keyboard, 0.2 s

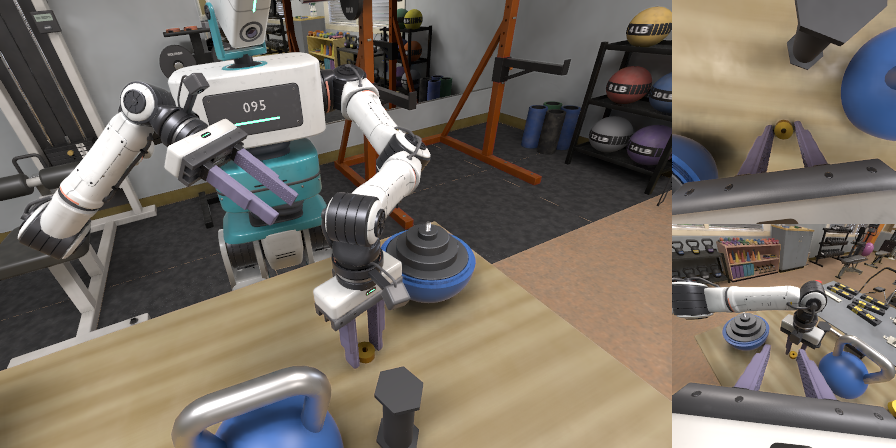R -113 269 469, 75 58 -33, -41 0 -91, 50. L 4 493 359, 0 100 0, -79 0 -61, 40. Base. Camera 506, -5 55 83, 100 9 0

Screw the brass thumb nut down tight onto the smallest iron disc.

L> x40
